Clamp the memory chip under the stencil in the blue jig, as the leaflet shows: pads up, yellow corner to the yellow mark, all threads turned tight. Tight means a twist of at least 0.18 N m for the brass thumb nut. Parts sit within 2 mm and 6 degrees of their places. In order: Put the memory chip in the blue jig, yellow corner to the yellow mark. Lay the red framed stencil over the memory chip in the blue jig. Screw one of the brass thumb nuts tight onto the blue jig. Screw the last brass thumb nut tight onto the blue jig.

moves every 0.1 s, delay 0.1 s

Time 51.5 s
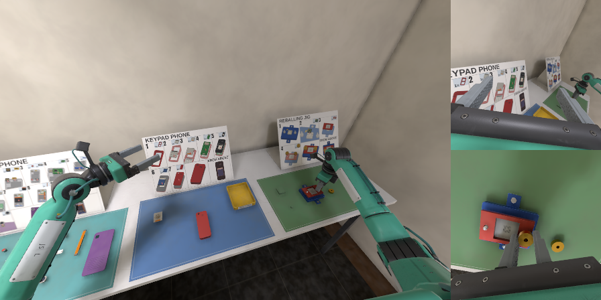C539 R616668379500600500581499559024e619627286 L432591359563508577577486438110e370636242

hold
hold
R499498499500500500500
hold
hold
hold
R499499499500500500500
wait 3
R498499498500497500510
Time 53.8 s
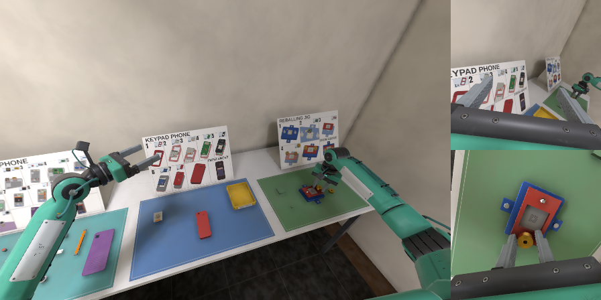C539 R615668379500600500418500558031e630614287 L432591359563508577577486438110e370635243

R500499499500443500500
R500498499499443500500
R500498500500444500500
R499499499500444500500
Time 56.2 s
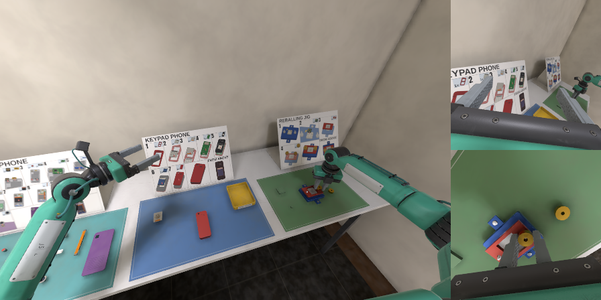C539 R615668379500600500595500467024e637600289 L432591359563508577577487438110e370636243

R499499499500555500506
R499499499500557500500
R499499499501557500500
R499499498501557500500
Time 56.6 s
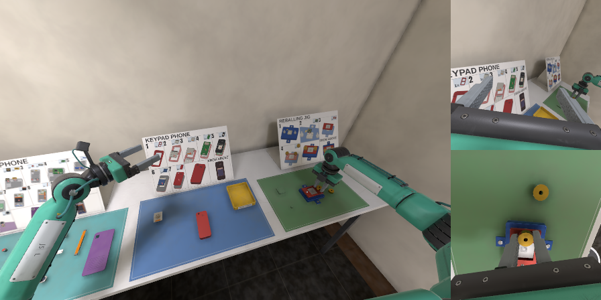C539 R615668379500600500544500410024e636601289 L432591359563508577577486438110e370636242

R499499498501557500500
R499499498500556501500
R499499498500557501500
R499499498500558500500
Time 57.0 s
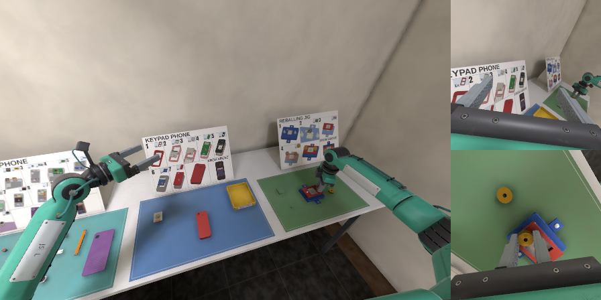C539 R615668379500600500463500407024e635605288 L432591359563508577577486438110e370636242

R499499497500557500500
R499499497500556500500
R499499497500557500500
R498499497500557500500
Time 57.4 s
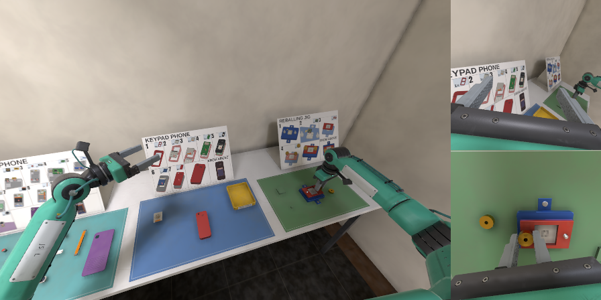C539 R615668379500600500406500466024e633608287 L432591359563508577577486438110e370635242

R498499496500557500500
R498499496500557500500e494509500
R498499496500556500500
R497499496500557501500
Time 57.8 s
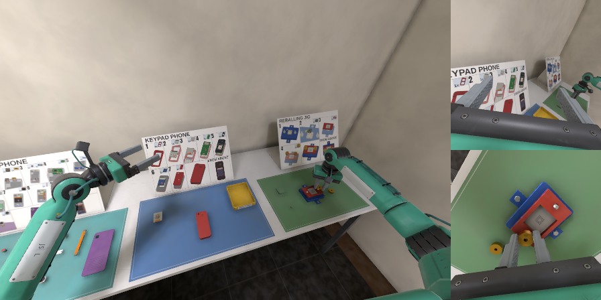C539 R615668379501600501411500546024e631612286 L432591359563508577577486438110e370635242

R497499496500557501500
R497499496500556501500
R497499497500557501500
R496499497500557501500
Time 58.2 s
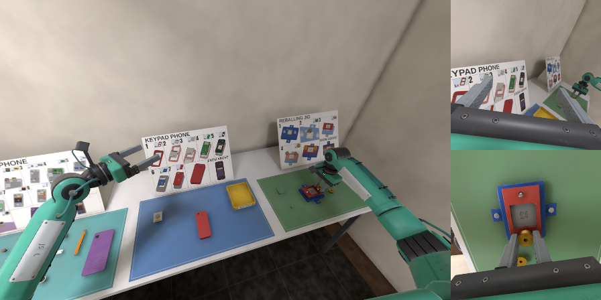C539 R615668379500600501475499597024e627617286 L432591359563508577577487438110e370635242

R496499497500557500500
R496500497500557500500e485513502
R496500497500557501500e485513502
R496500497500553501500
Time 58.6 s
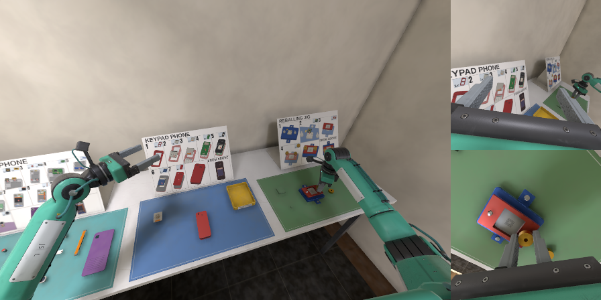C539 R616668379501600500555499583024e622624286 L432591359563508577577487438110e370636242

R496500497500533501500
R496500498500512501500
hold
hold
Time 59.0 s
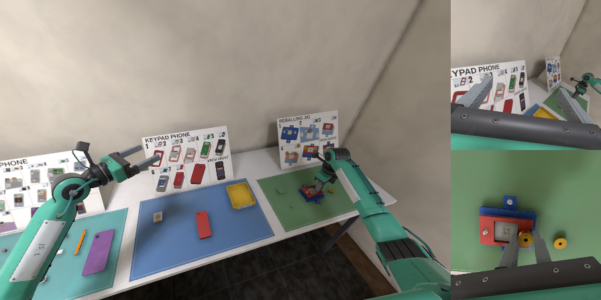C539 R616668379500600500584499555024e618627286 L432591359563508577577487438110e370636242

R499498499500500500500
hold
hold
hold
R499499499500500500500
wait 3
R499499499500499500510
R498499498500497500507
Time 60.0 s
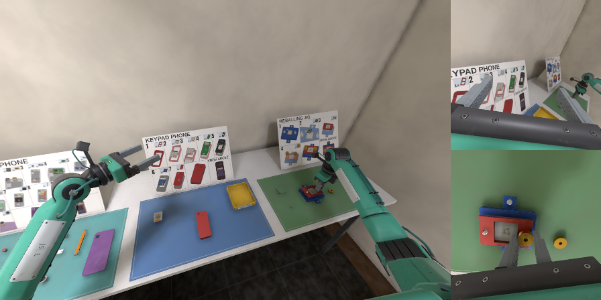C539 R616668379500600500584499554024e618627287 L432591359563508577577486438110e370636242

R497499498500490500500
R498499498500471500500
R499499499500452500500
R500499499499444500500
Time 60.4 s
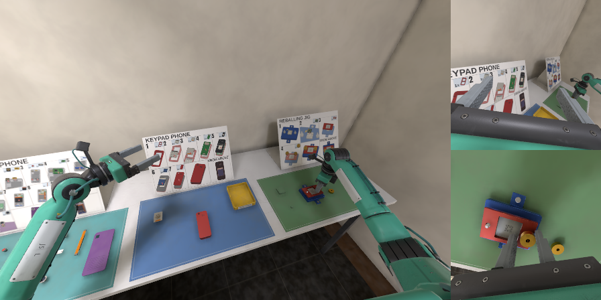C539 R615668379501600500564499576031e620626286 L432591359563508577577486438110e370636242

R500498499499442501500
R500498499500441501500
R500498499500440501500
R500499499500442500500e512484503
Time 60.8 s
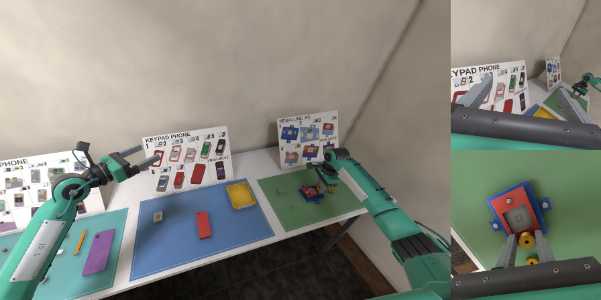C539 R615669379500600500484500599031e625620286 L432591359563508577577486438110e370636242

R500498499500442500500
R500498499500442500500
R500498499500441500500
R500499499499441500500
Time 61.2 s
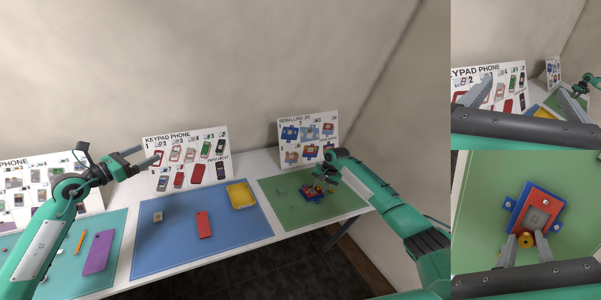C539 R615668379500600500415500552031e630614287 L432591359563508577577486438110e370636242

R500499499499441500500
R500498499500442500500
R500499499500441500500
R499498499500441500500
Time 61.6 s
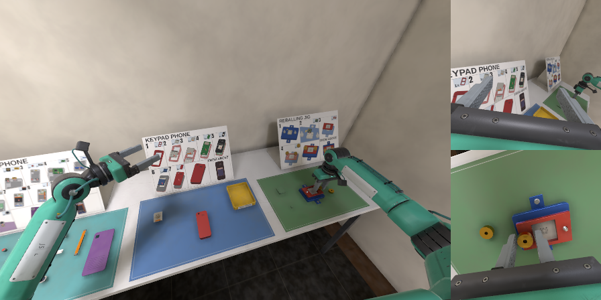C539 R615668379500600500405500469031e633609287 L432591359563508577577486438110e370635242

R499498499500441500500
R499499499500440500500
R500499499500440500500
R500498499499442500500
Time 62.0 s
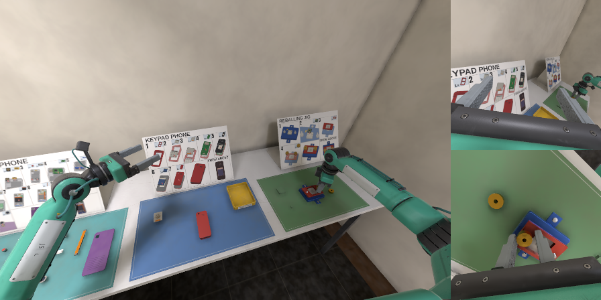C539 R615668379500600500462500407031e635606288 L432591359563508577577486438110e370635243

R500498499499441499500
R499498499500441500500
R499499499500441500500
R500499499500441500500
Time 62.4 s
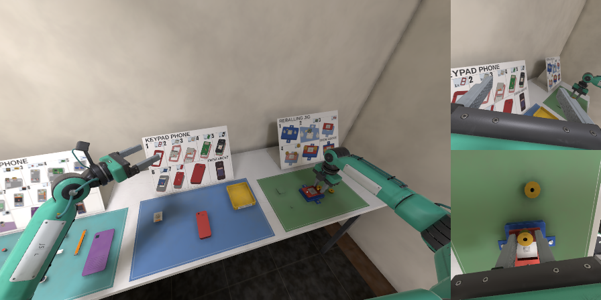C539 R615668379500600500546500411031e636603288 L432591359563508577577486438110e370635242

R500499499500445500500
R500498499500466500500
R500498499500487500500
hold
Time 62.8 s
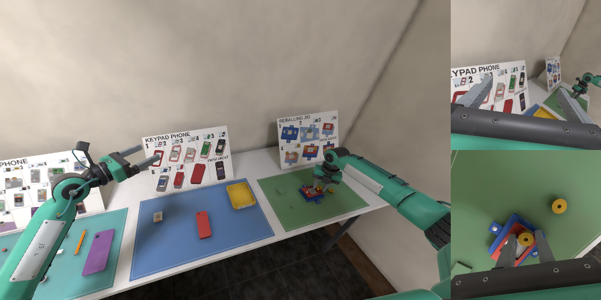C539 R615668379500600500589500455031e637600289 L432591359563508577577486438110e370635242

R499499499
R499499499500501500486
R499499499500503500500
R500499499500508500500
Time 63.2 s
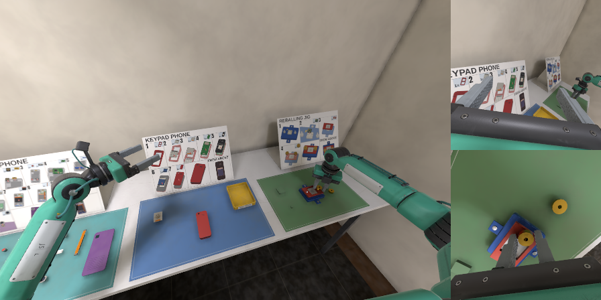C539 R615668379500600500589500455025e637600289 L432591359563508577577486438110e370635243

R499499499501526500500
R499499499501545500500e498502501
R499499499501554500492
R500499499500555500500
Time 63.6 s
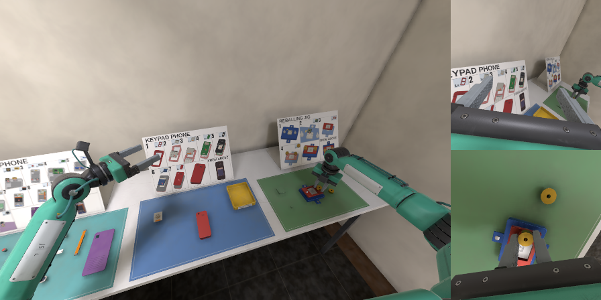C539 R615669379500600500560500420024e637601289 L432591359563508577577487438110e370636242

R500499499501554500500
R500499498501555500500
R500499498501556500500
R500499498500556500500
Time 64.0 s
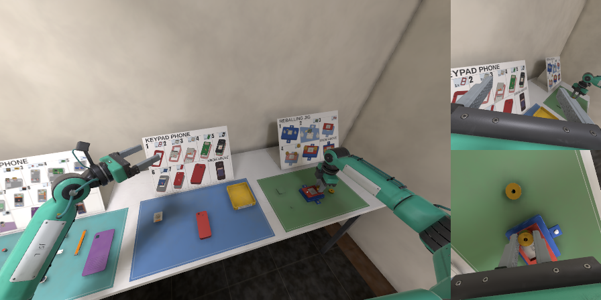C539 R615669379500600500483500401024e636604288 L432591359563508577577486438110e370636242

R499499497500555500500
R499499497501555500500
R499499497501555500500
R499499496500555500500
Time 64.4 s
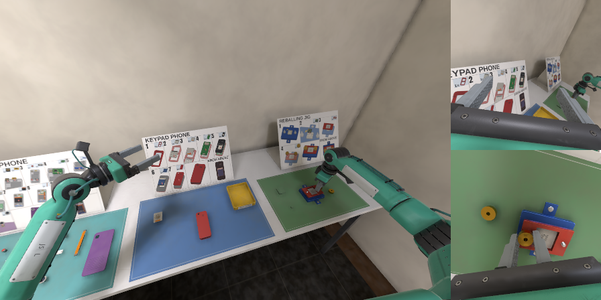C539 R615669379500600501417501445024e634607287 L432591359563508577577486438110e370636242

R499499496500555500500e495508501
R498499496500555501500
R498499496500555501500
R498499496499553501500
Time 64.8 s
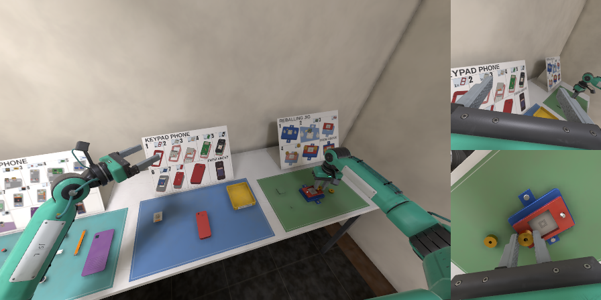C539 R615668379500600501402500522024e632610286 L432591359563508577577486438110e370635242

R497499496499546501500
R497499496500539500500
R497499496500535500500
R497499497500534501500
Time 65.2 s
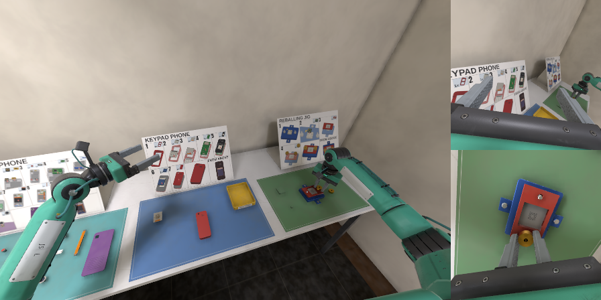C539 R615668379501600501436500577024e630615286 L432591359563508577577487438110e370635242

R498499497499533501500
R498499497499533501500
R498499497500534500500
R498499497500534500500e493506502
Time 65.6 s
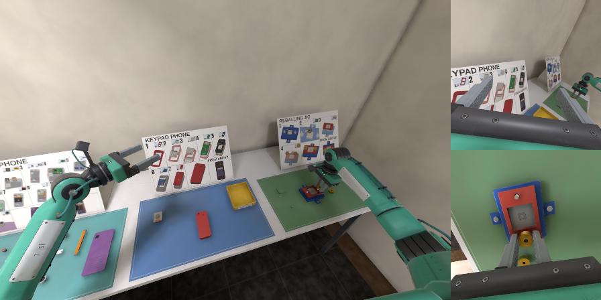C539 R615668379500600500480500598024e627618286 L432591359563508577577486438110e370635242

R498499497500533500500
R498499497500533500500
R498499497500534501500
R498500497500533501500
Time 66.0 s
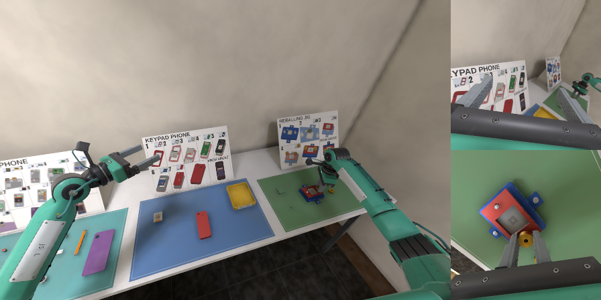C539 R615669379501600501529499596024e624621286 L432591359563508577577486438110e370636242

R498500497500525500500
R499498498500495500500
hold
hold
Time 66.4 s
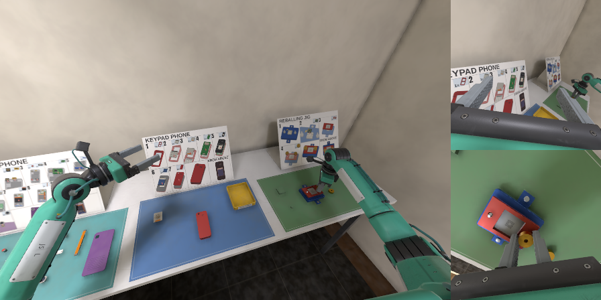C539 R615668379500600501543499590024e622624286 L432591359563508577577486438110e370636242

hold
hold
R499498498500507500500
R499498498500515500500
R499498498500519500500
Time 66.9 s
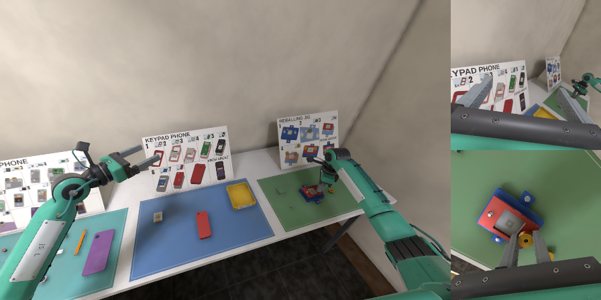C539 R615668379500600501548499588024e622623286 L432591359563508577577486438110e370636242

R499498498500521500500
R499498498500521500500
R499498498500521500500
R499499498500521500500
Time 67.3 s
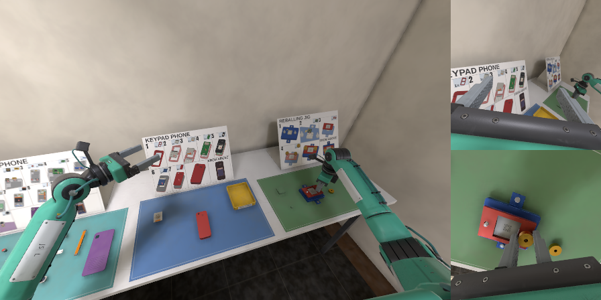C539 R616668379500600501571499570024e620626286 L432591359563508577577486438110e370636242

R499499498500520500500e494504502
R498499498500520500500
R498499498500519500500
R498499499500512500500
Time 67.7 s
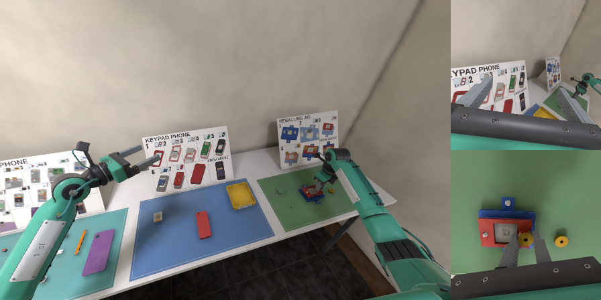C539 R616668379500600501589499546024e618628286 L432591359563508577577486438110e370636242

hold
hold
hold
R498499499500500500518
hold
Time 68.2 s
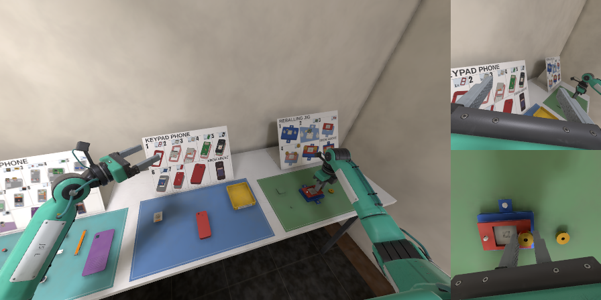C539 R616668379500600501592499540024e617629287 L432591359563508577577486438110e370636242

hold
R500498499
R500495499
R500490499
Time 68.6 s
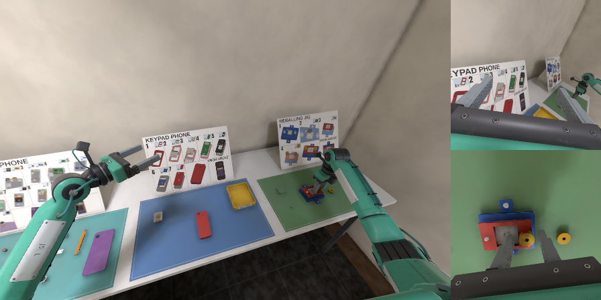C539 R616668379500600501592499540042e617629287 L432591359563508577577486438110e370636242

R501483499500495500500
R503476499500486500500
R506477500500474500500
R509486500500461501500e518481502
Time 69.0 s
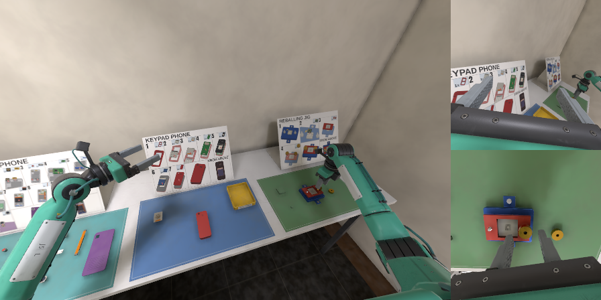C539 R616661379500600501585499552042e618627287 L432591359563508577577486438110e370636242

R512494499499452501500
R513497499499449500500
R512498500500450500500
R511499499500450500500
